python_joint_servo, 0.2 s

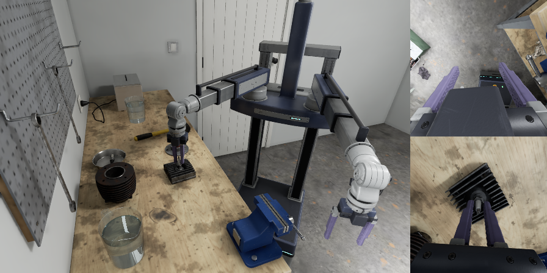R joints 16 98 98 0 -90 -29, 621 -337 937, 0 0 -100, -23 97 0, 19. L joints 11 146 170 0 -90 0, 753 310 937, 0 0 -100, 20 -98 0, 80. Torso joints 686. Camera 1374 134 1569, -79 -36 -50, -42 91 1
right.servo_j([0.284, 0.098, 0.098, -0.002, -1.574, -0.512])
right.gripper.move(0.019)
left.servo_j([0.198, 0.146, 0.170, 0.005, -1.571, 0.001])
left.gripper.move(0.080)
torso.move(0.686)

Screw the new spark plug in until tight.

right.servo_j([0.284, 0.098, 0.098, -0.003, -1.572, -1.026])
